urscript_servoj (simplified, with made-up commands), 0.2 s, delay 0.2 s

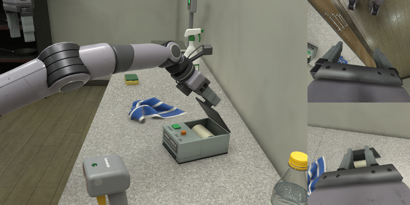R joints -56 141 36 53 -76 43 35, 682 -509 1039, 66 -30 -69, -41 -91 0, 36. L joints 153 -5 -114 62 -23 101 -121, 341 -27 1205, 0 0 -100, 0 100 0, 94. Torso joints 299. Camera -29 -960 1361, 66 65 -38, 70 -71 1
right: servoj([-0.9775, 2.4649, 0.6360, 0.9178, -1.3280, 0.7568, 0.6172])
right: rq_move(157)
left: servoj([2.6715, -0.0833, -1.9900, 1.0785, -0.4017, 1.7696, -2.1087])
left: rq_move(0)
set_torso([0.299])

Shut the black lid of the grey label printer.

right: servoj([-0.9480, 2.4307, 0.6273, 1.0057, -1.2756, 0.8573, 0.6049])
right: rq_move(169)
left: servoj([2.6724, -0.0835, -1.9895, 1.0786, -0.4016, 1.7696, -2.1081])
